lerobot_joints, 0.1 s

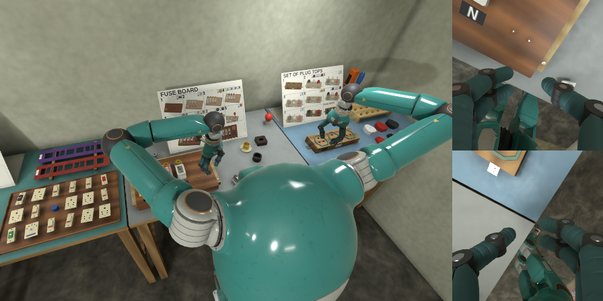R joints 53 117 -51 122 -72 75 -8, 300 -450 171, 0 -1 -100, -85 -53 0, 27, tips 0 -22 145, 12 21 147, -12 21 147. L joints 88 50 -70 124 -89 90 28, 335 85 128, 1 1 -100, 44 -90 -1, 32, tips 0 25 145, 12 -24 146, -12 -24 146. Torso joints 485. Base. Camera -233 287 856, 63 -29 -72, -35 -93 6
{"right_j1.pos": 52.8, "right_j2.pos": 116.8, "right_j3.pos": -51.0, "right_j4.pos": 122.0, "right_j5.pos": -71.5, "right_j6.pos": 75.1, "right_j7.pos": -8.4, "right_grip.pos": 21, "right_thumb_x.pos": 0.0, "right_thumb_y.pos": -22.3, "right_thumb_z.pos": 145.4, "right_index_x.pos": 11.5, "right_index_y.pos": 21.5, "right_index_z.pos": 146.7, "right_middle_x.pos": -11.5, "right_middle_y.pos": 21.4, "right_middle_z.pos": 146.5, "left_j1.pos": 87.5, "left_j2.pos": 50.1, "left_j3.pos": -69.7, "left_j4.pos": 124.0, "left_j5.pos": -89.3, "left_j6.pos": 90.4, "left_j7.pos": 28.2, "left_grip.pos": 25, "left_thumb_x.pos": 0.0, "left_thumb_y.pos": 24.7, "left_thumb_z.pos": 145.0, "left_index_x.pos": 11.5, "left_index_y.pos": -24.0, "left_index_z.pos": 146.4, "left_middle_x.pos": -11.5, "left_middle_y.pos": -24.0, "left_middle_z.pos": 146.2, "t1.pos": 484.9, "forward.pos": 0.0, "left.pos": 0.0, "turn_left.pos": 0.0}

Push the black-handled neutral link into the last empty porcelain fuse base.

{"right_j1.pos": 52.9, "right_j2.pos": 116.4, "right_j3.pos": -50.8, "right_j4.pos": 122.0, "right_j5.pos": -71.8, "right_j6.pos": 75.5, "right_j7.pos": -7.9, "right_grip.pos": 21, "right_thumb_x.pos": 0.0, "right_thumb_y.pos": -22.2, "right_thumb_z.pos": 145.2, "right_index_x.pos": 11.5, "right_index_y.pos": 21.1, "right_index_z.pos": 146.8, "right_middle_x.pos": -11.5, "right_middle_y.pos": 21.1, "right_middle_z.pos": 146.4, "left_j1.pos": 87.4, "left_j2.pos": 50.4, "left_j3.pos": -69.7, "left_j4.pos": 123.9, "left_j5.pos": -89.3, "left_j6.pos": 90.3, "left_j7.pos": 27.8, "left_grip.pos": 25, "left_thumb_x.pos": 0.0, "left_thumb_y.pos": 24.1, "left_thumb_z.pos": 144.7, "left_index_x.pos": 11.5, "left_index_y.pos": -24.1, "left_index_z.pos": 146.4, "left_middle_x.pos": -11.5, "left_middle_y.pos": -24.2, "left_middle_z.pos": 146.1, "t1.pos": 484.9, "forward.pos": -8.7, "left.pos": -15.7, "turn_left.pos": 0.0}
